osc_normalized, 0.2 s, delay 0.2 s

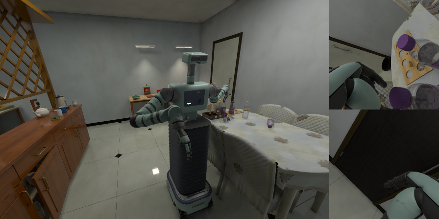R 466 -275 279, 0 0 -100, 100 0 0, 81, tips 13 -10 103, 18 89 104, 3 90 105. L -363 733 252, -28 -13 -95, 41 -91 0, 29, tips 13 -11 104, 13 -68 105, 5 -36 62. Base. Camera 932 -512 675, -91 27 -31, 30 95 -4

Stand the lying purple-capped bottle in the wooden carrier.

[-0.002, -0.002, 0.000, 0.000, 0.000, 0.000, -1.00, 0.000, 0.000, 0.000, 0.000, 0.000, 0.000, 0.000, 0.000, 0.000, 0.184, 0.068, 0.124, 0.016, 0.051, -0.136, 0.21, 0.000, 0.000, 0.000, 0.000, 0.000, 0.000, 0.000, 0.000, 0.000, 0.000, 0.000, 0.000]
